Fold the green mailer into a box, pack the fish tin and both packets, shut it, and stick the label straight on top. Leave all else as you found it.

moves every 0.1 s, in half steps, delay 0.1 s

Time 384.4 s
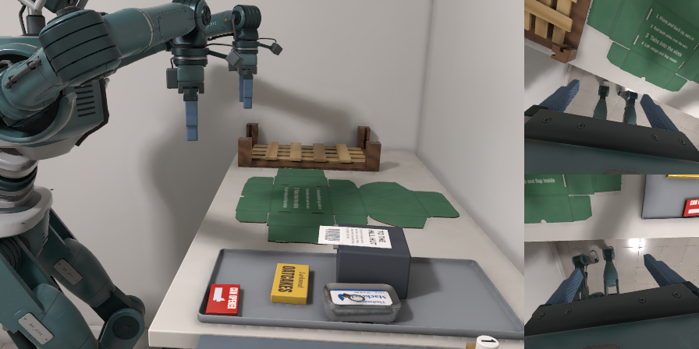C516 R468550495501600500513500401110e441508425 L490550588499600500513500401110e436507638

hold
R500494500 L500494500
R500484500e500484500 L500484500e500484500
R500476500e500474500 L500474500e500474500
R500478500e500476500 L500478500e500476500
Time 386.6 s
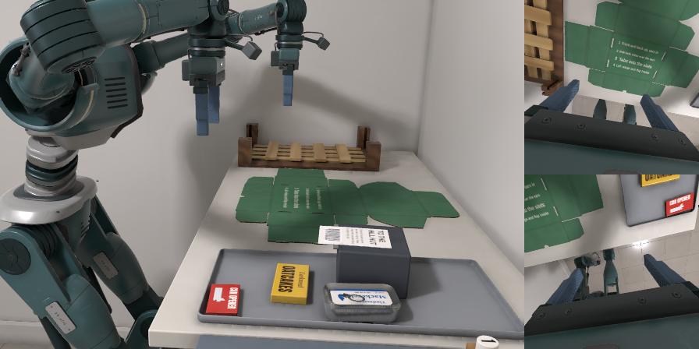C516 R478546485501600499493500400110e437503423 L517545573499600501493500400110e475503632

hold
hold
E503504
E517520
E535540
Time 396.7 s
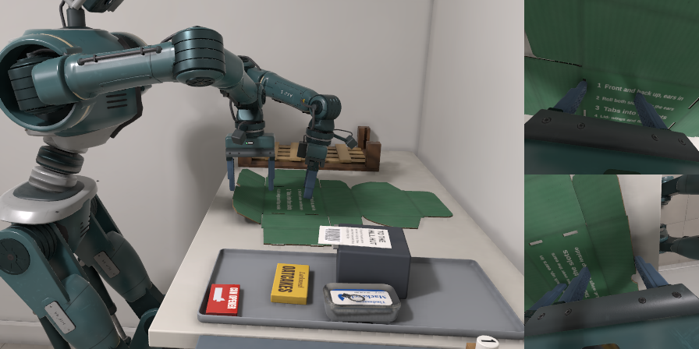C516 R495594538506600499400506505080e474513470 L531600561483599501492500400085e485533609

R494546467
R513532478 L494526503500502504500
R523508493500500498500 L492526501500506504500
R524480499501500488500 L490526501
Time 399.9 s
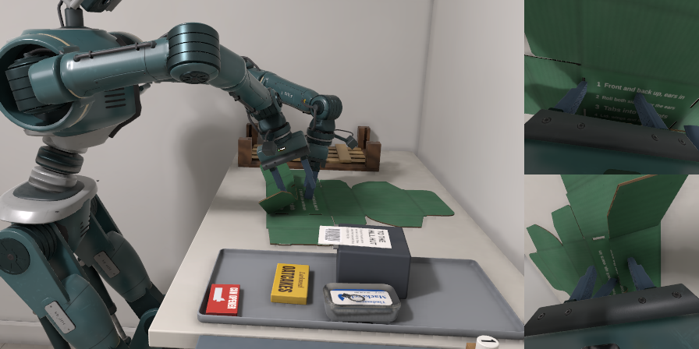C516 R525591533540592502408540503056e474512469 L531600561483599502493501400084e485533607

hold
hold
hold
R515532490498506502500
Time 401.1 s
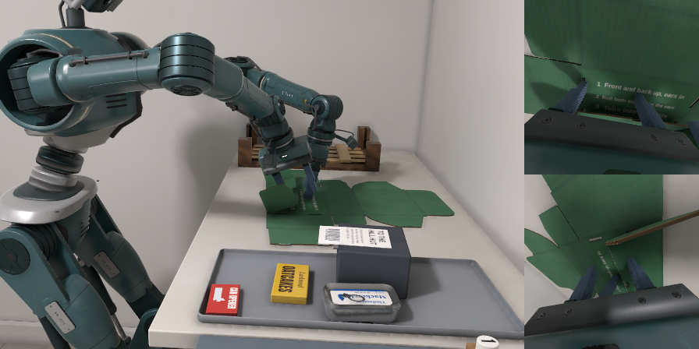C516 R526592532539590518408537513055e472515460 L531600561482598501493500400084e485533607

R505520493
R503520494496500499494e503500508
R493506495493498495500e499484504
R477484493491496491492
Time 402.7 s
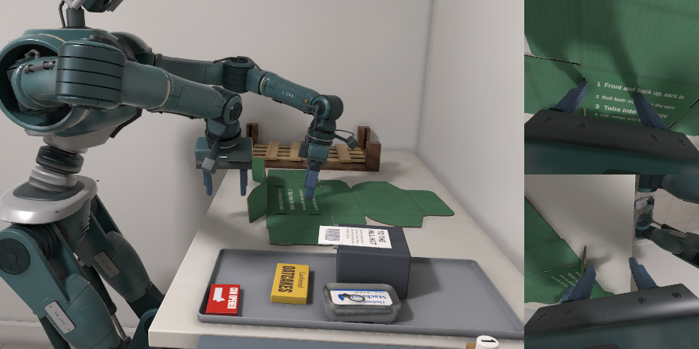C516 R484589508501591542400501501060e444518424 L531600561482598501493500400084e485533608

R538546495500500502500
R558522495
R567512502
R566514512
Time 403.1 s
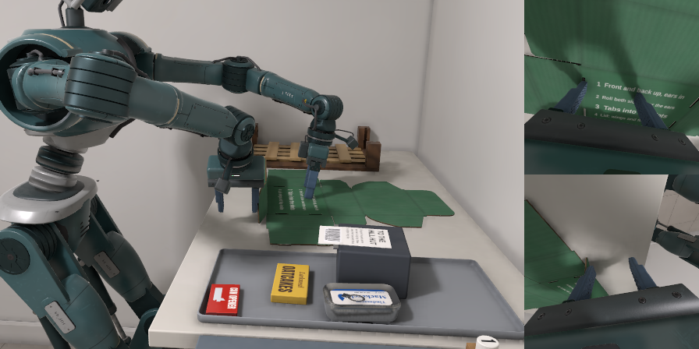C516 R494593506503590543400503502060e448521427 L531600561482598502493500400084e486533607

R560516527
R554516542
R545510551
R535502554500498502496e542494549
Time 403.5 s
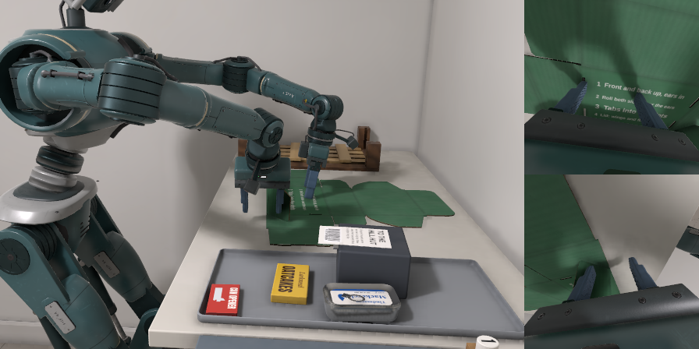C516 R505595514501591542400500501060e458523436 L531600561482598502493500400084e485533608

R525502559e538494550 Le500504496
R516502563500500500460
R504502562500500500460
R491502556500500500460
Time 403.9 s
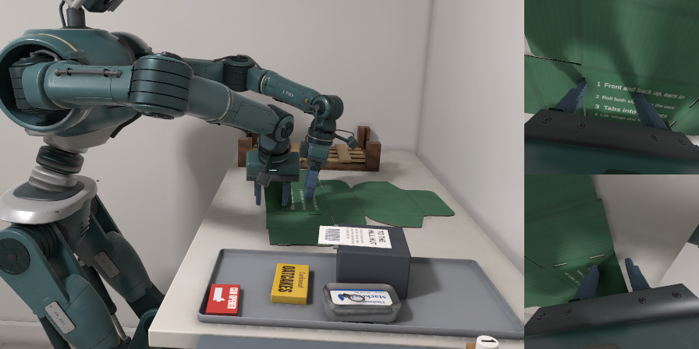C516 R508595527500591542400500500038e465522445 L531600561482598502493500400084e486532607

R492502535
R496502515
R499502504
R498502502
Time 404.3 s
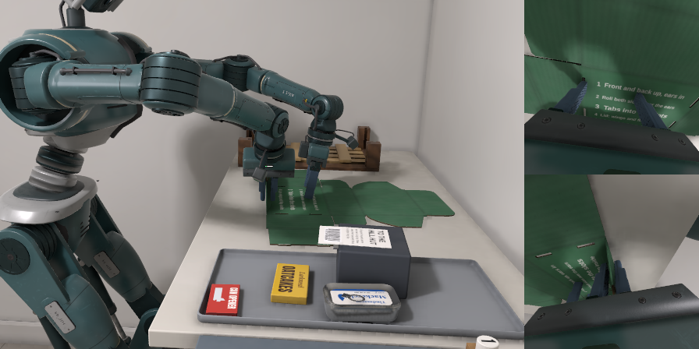C516 R507595531501591542400501501009e467522448 L531600561482598502493500400084e486532607

hold
hold
hold
R504502501500498504521
R512500502 L500528500500500500500
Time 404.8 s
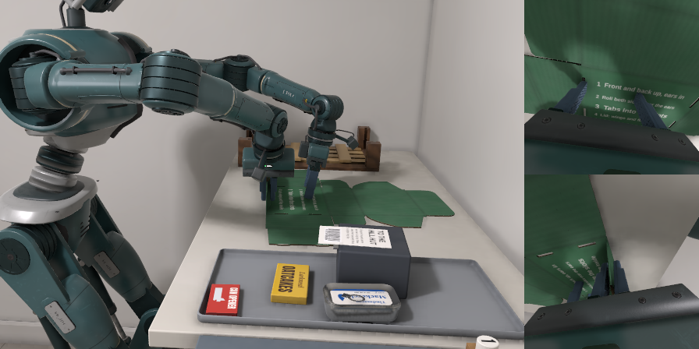C516 R507595532502591542400501502009e467522448 L531600561482598502492500400084e486532607

R516488500
R516472498
R514448496
R511432495500498500540
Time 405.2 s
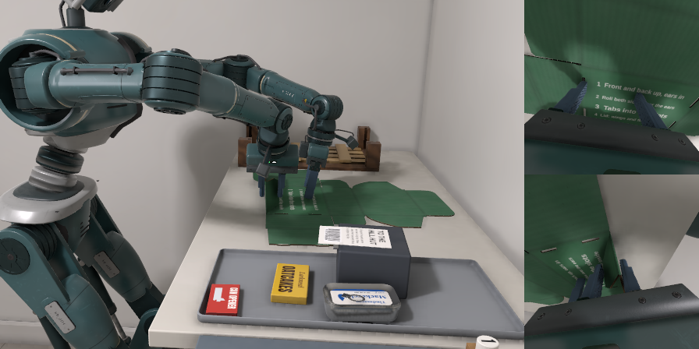C516 R509591532500591542400500501030e467520448 L531600561482598502492500400084e486532607

R515434490498490496500
R524450481493476493500
R536472467488458487500
R547492458486442484500e508496517
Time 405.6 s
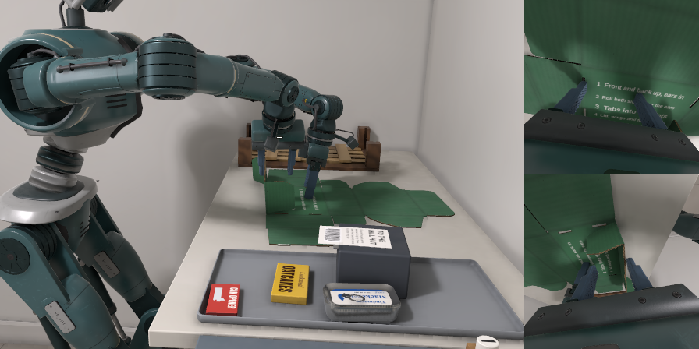C516 R512577528500592539401505488061e467516449 L531600561483598502493500400085e486532607

R551504453486434482500
R553504453485432480500
R553506453485434480500
R555508457485434480500
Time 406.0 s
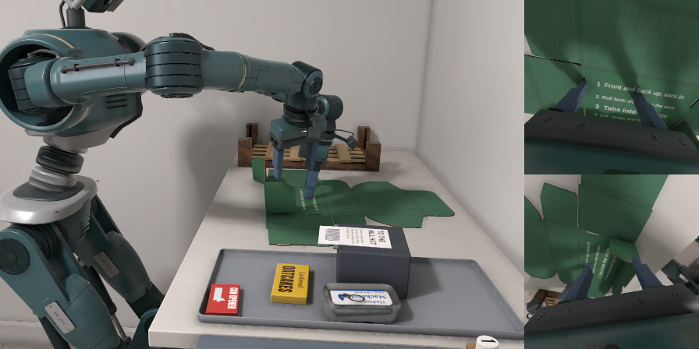C516 R522577519497596528419514443070e469517453 L531600561482598502493500400085e486532607

R554518463486438482500
R555528471486442484500
R556540481488446487500
R557550491491452491500
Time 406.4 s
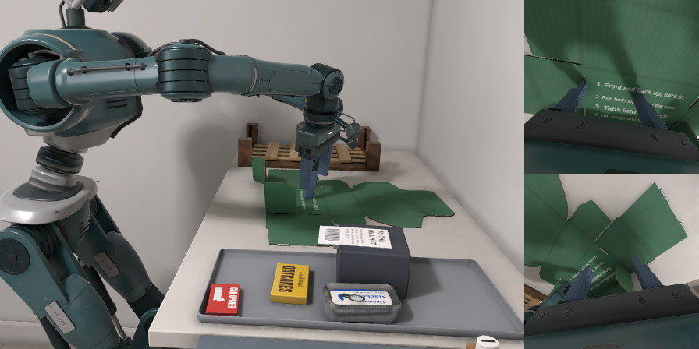C516 R533580511499599516454514412070e473521461 L531600561482598502493500400085e486532607

R558560497491454493500
R559562501491456493500
R553560502493462493500
R547556502493466495500
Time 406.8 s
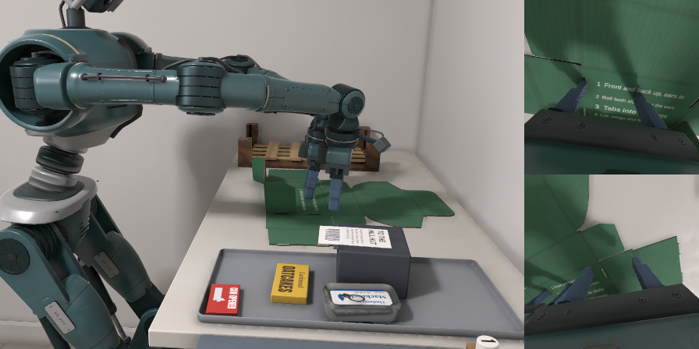C516 R545592511499600510486510401070e477530477 L531600561482598502493500400085e486532607

R531548502496478497500
R513538506
R507524509
R506512517 L500526498
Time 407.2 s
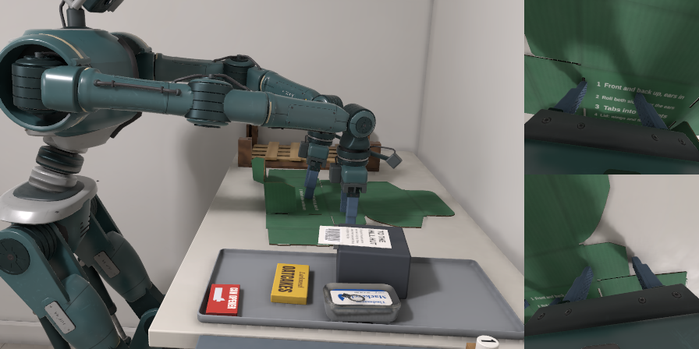C516 R549600511500600508499508400070e477536489 L531600561482598502493500400085e486532607

R504508520 L500526498500502502500
R503506522 L500526496
R502502518
R502498518
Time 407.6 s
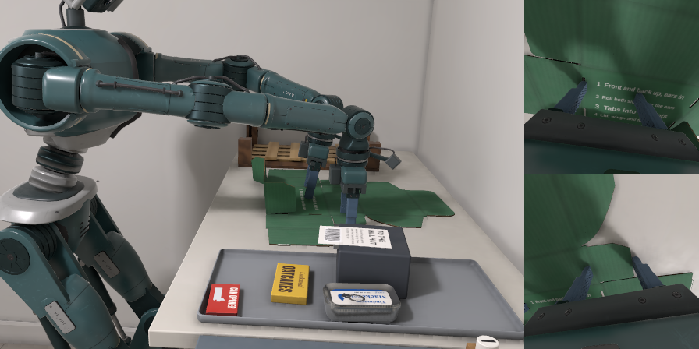C516 R549601513500600506498506400072e477536492 L531600561482598502493500400085e486532607

R502492518
R502486520
R503482522
R503480524
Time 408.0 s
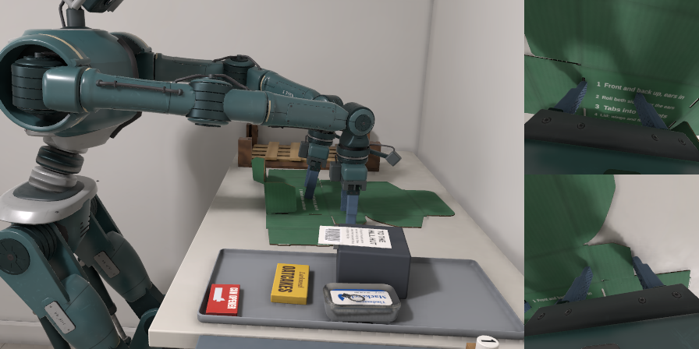C516 R549598513500600505498505400072e477534492 L531600561482598502493500400085e486532607

R501478528
R502480530 L499528494
R501490528
hold
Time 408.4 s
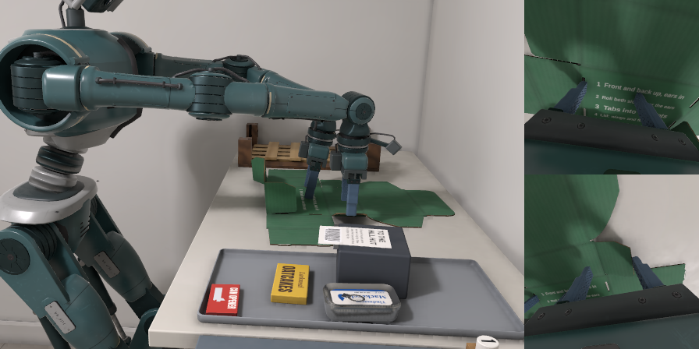C516 R549592515501600505498505400072e477531493 L531600561482598502493500400085e486532607

hold
hold
R501520494 L500526498
R501532474 L498526500
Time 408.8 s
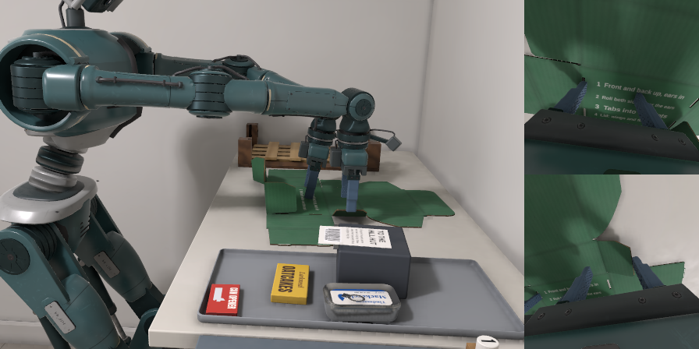C516 R549593515501600505499505400071e478532491 L531600561482598502493500400085e486532607

R501542476
R503540494
R501528512
R504508518502500500500 L500526498
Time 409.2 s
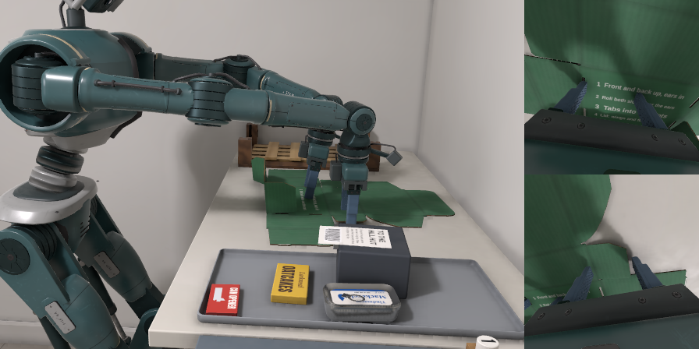C516 R549600512500600507499507400070e477535489 L531600561482598502493500400085e486532607

R504484518512500501500
R504468518522500499500
R503460522532500500500
R503458528538500499500
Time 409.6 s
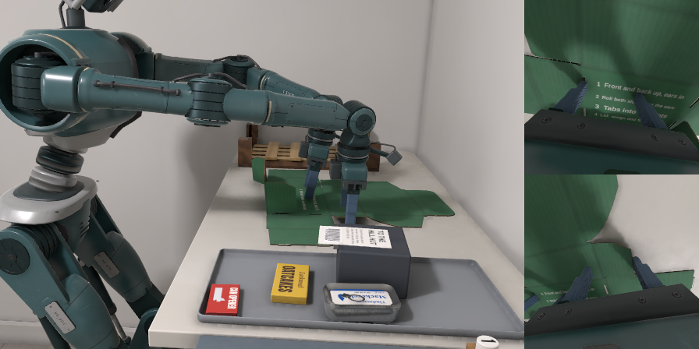C516 R549595514501599517499517401071e477533483 L531600561482598502493500400085e486532607

R504460532540498499500
R502460534540498501487
R503470540538500501500
R504480548534500500484
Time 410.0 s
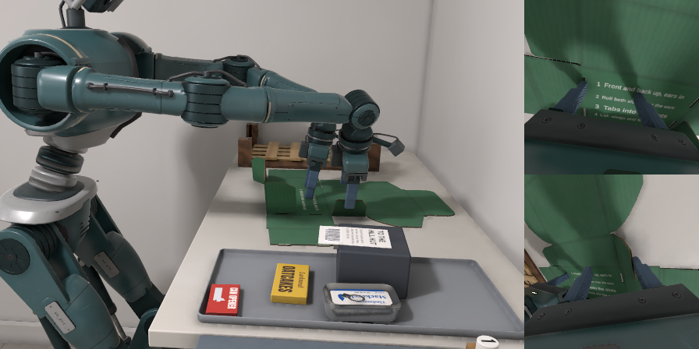C516 R549586521500589545499545411063e477533476 L531600561482598502493500400085e486532607

R504500552526500499500
R504518552516500500494
R506536546
R505542538
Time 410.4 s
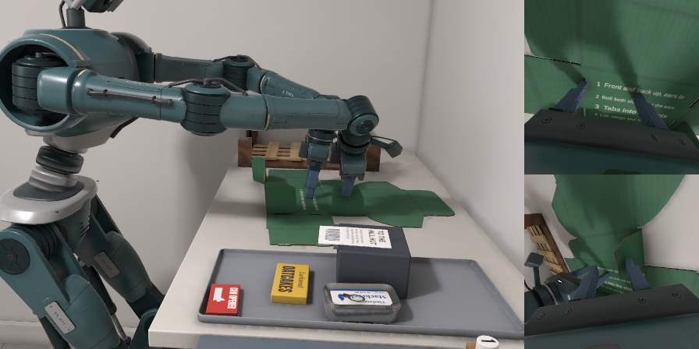C516 R549588533501581559500559419046e477537481 L531600561482598502493500400085e486532607

R503542524 L498526500
R504536516
R505524507
hold
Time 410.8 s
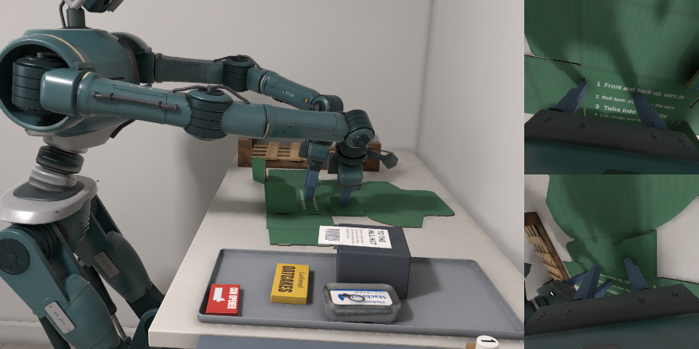C516 R549594537501581559500559419046e477540488 L531600561482598502493500400085e486532607

hold
hold
hold
R502478488496500500504 L507482505500498502500
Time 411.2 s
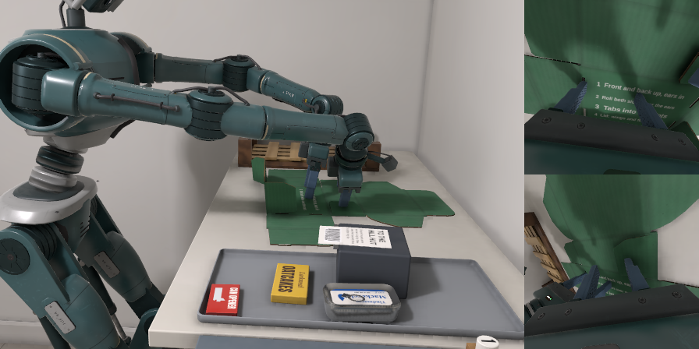C516 R549594537501581559500559419046e477540488 L531600561482598502493500400085e486532607

R499454476490500501500 L511438509499492504460
R488442469480500500500 L510406515498486502460
R475446475472500499495e502442453 L498408518498478500460
R465454478464500500500 L484430532494462499468
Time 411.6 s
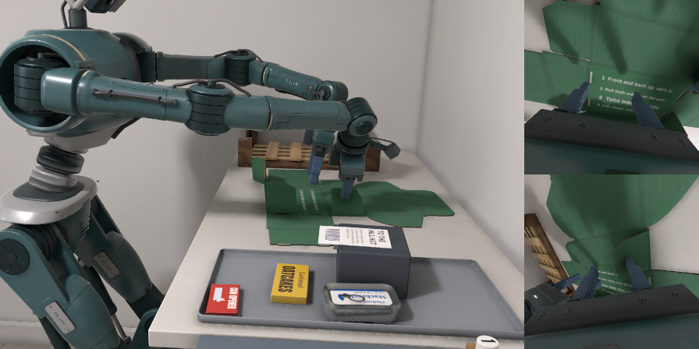C516 R547583532501588547500547412049e477531477 L533585563481598499504499400063e485524611

R455466481462500503516 L469452544491446495500
R451482492464500502500 L454466552489436493500
R448498504470500502500 L448470553489430491500
R445514513476500501500 L442480550489430495505
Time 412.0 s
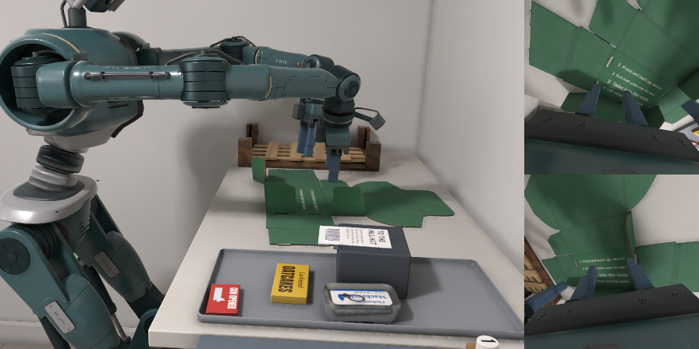C516 R539579530500597525499525403063e476521473 L525577572489598487541492409040e477519636

R444522519478500501500 L435486544488430499500
R442528523478498501500 L422496538487432508500
R445528525480498500500 L413504531484434514500
R452534520484500502500 L404514526482434520500e423508576
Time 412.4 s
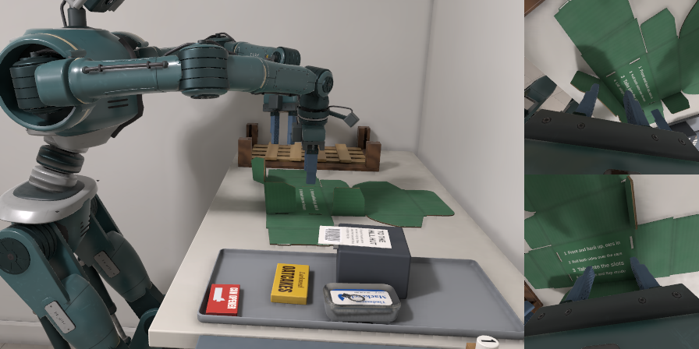C516 R527583534500600508499508400065e476518474 L510574582498597475580487442045e463520656

R464542515488500501500 L398518523483436522500
R479554509492500501500 L396520521481436523500
R492560503 L404524520483440522510
R498552502 L437540514490464515500
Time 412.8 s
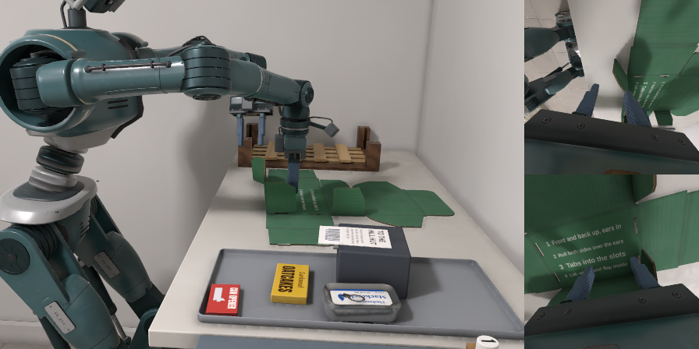C516 R520593536500600500499500400065e477522477 L488578587500592460599495488045e443524671

R500538500 L474558505497488506500
R502532500 L492568499
R500530500 L496566500500502500505
R500522500 L519546504
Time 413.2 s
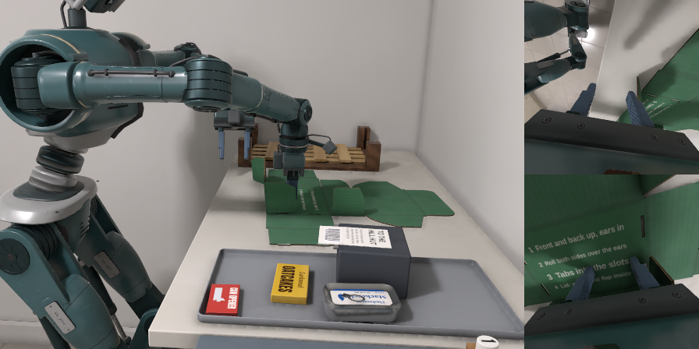C516 R520601537500600500499500400065e477525478 L482590587500591458600500499059e441528672

L547528506
L563512504e536498481
L564504500e540492479
L563506488500500502500
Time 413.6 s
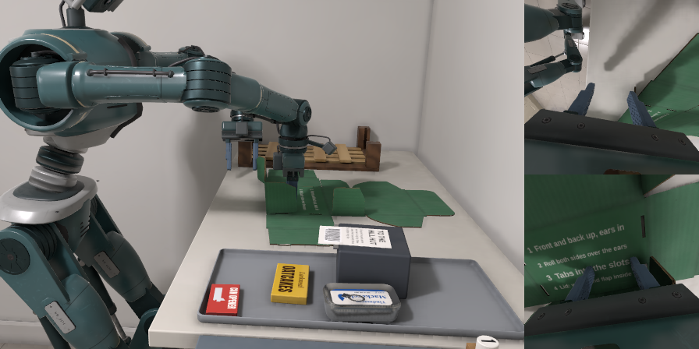C516 R520601537501600499499500400065e477525478 L491594590501591458600499499059e446527669

L560508477
L550510462
L540510451500504504496
L534500447
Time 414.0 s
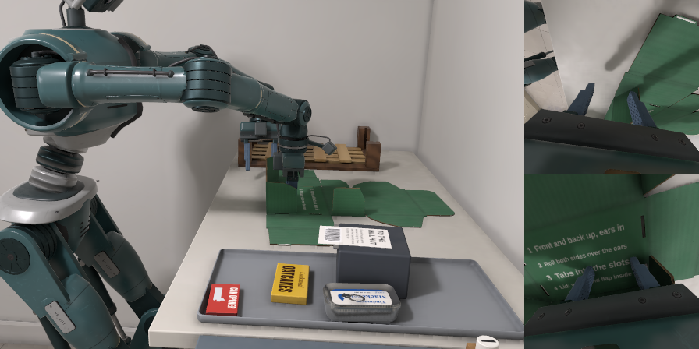C516 R520601537501600500499500400065e477525478 L503595584500591458600500500060e457528662

L523500443500502500484
L515502440
L507502441500500500460
L497500444
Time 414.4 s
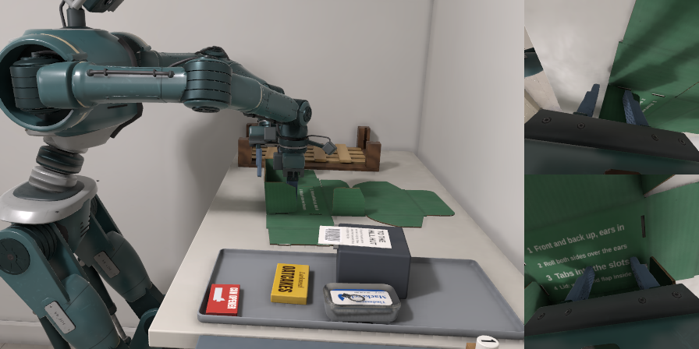C516 R520601537501600500499500400065e477525478 L507595571500591458600500499032e466528653

L490500453
L490500471
L495500491
L495500495
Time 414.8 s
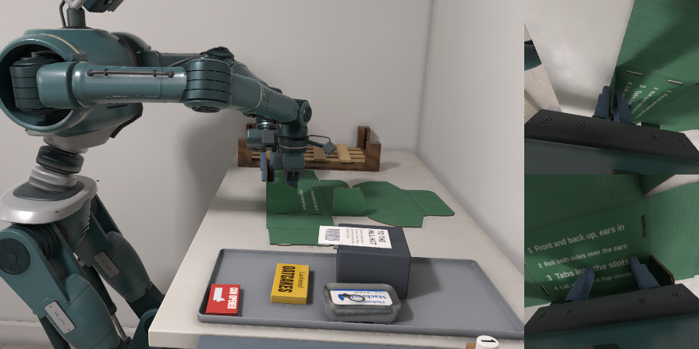C516 R520601537501600500499500400065e477525478 L505595565501591459600499500009e469528650

Le502494500
L495500495498502502500
hold
hold
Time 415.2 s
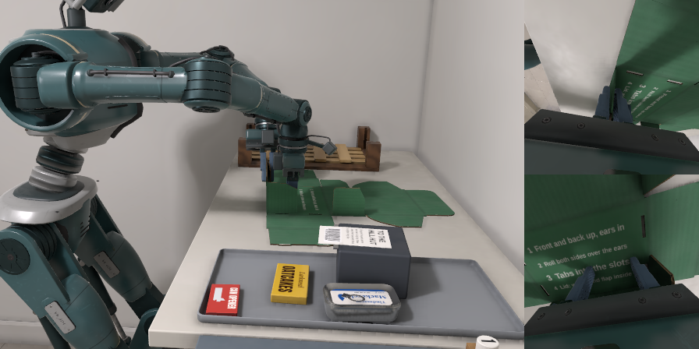C516 R520601537500600500499500400065e477525478 L505595565501591459600499500008e469527650

L503500496498502502522
R500522500500500500500 L509498495
L516486496
L516472502
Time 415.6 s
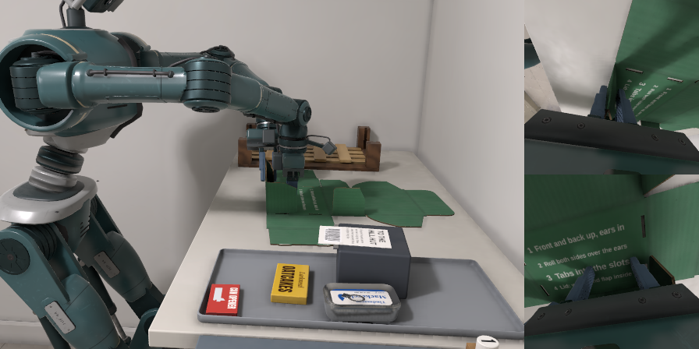C516 R520601537501600500499500400065e477525478 L507594564500591458600499499027e469527649

L512448502
L511430505500500500540
L514434512502510498500
L523448519505524493500
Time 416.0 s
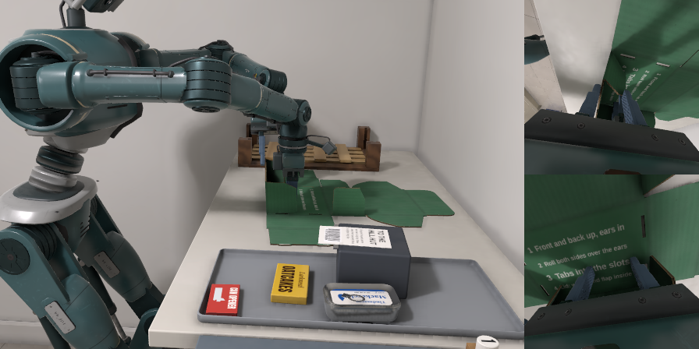C516 R520601537501600500499500400065e477525478 L509581565500591458600498497048e468522650

L536472532511542489500
L548492542516558482500e512486482
L550502548516564480500
L552502546516566480500
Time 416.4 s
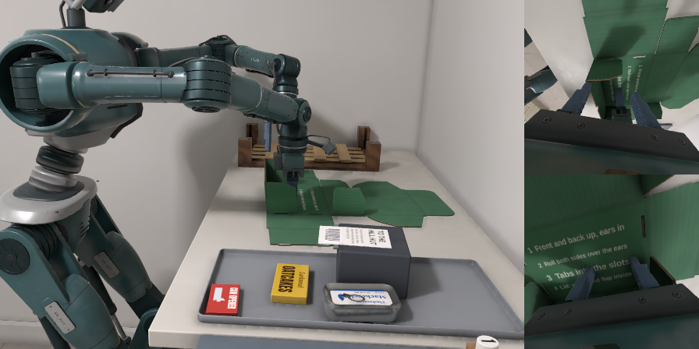C516 R520601537501600500499500400065e477525478 L517577574497595468590489458070e470520647

L552504546518566480500
L552508542518566480500
L553516536514562482500
L554526528512558484500
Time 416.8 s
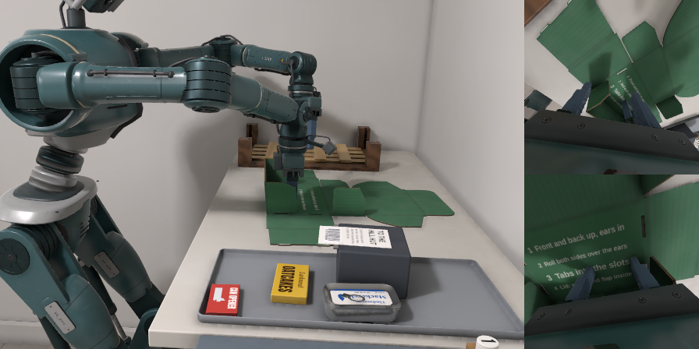C516 R520601537501600500499500400065e477525478 L528578582498598480559485420070e474521643

L555540519512554486500
L556550509511548491500
L555558501509546493500
L554562499509544493500
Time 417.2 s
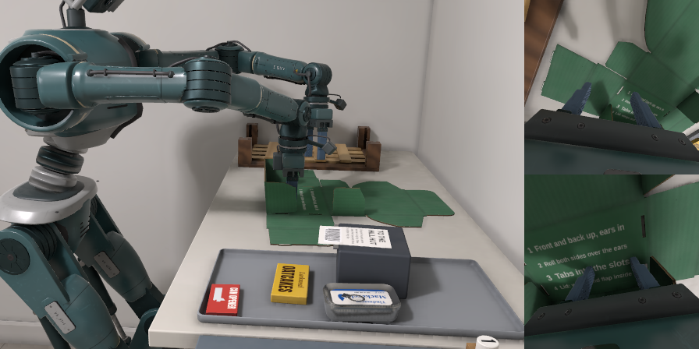C516 R520601537501600500499500400065e477525478 L540587585499599488524488404070e479526634

L550560498507540495500
L544556499507532495500
L528546497504520498500
L511536495502508498500
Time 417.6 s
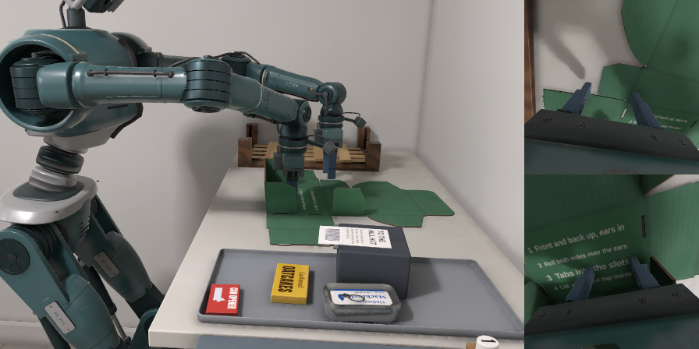C516 R520601537501600500499500400065e477525478 L548599584499600492500492400070e483532622

L505520489
R500522502500498500500 L502508484
L502504480
R500522504500496502500 L502504482
